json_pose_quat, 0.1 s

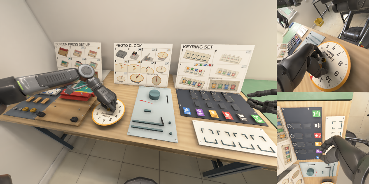R 497 -379 973, 55 67 -50, -32 -38 -87, 10, tips 15 35 124, 23 59 125, 6 59 125, -10 41 66, -22 39 60. L 451 238 841, -2 -2 -100, 38 92 -3, 12, tips 18 -28 106, 18 -66 108, 6 -43 74, -10 -40 65, -21 -39 58. Base. Head 10 32. Camera 175 15 1254, 72 15 -68, 17 -99 -3
{"right": {"position": [0.497, -0.379, 0.973], "rotation": [0.471, -0.814, 0.294, -0.171], "gripper": 0.010, "thumb": [0.015, 0.035, 0.124], "index": [0.023, 0.059, 0.125], "middle": [0.006, 0.059, 0.125], "ring": [-0.010, 0.041, 0.066], "little": [-0.022, 0.039, 0.060]}, "left": {"position": [0.451, 0.238, 0.841], "rotation": [0.007, -0.195, -0.981, 0.013], "gripper": 0.012, "thumb": [0.018, -0.028, 0.106], "index": [0.018, -0.066, 0.108], "middle": [0.006, -0.043, 0.074], "ring": [-0.010, -0.040, 0.065], "little": [-0.021, -0.039, 0.058]}, "base": [0.000, 0.000, 0.000], "head": [0.173, 0.559]}

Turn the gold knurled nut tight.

{"right": {"position": [0.497, -0.378, 0.973], "gripper": 0.009, "ring": [-0.010, 0.040, 0.066], "little": [-0.021, 0.039, 0.060]}, "left": {"position": [0.451, 0.240, 0.841], "rotation": [0.002, 0.061, -0.998, 0.013], "ring": [-0.010, -0.040, 0.066]}, "head": [0.172, 0.559]}
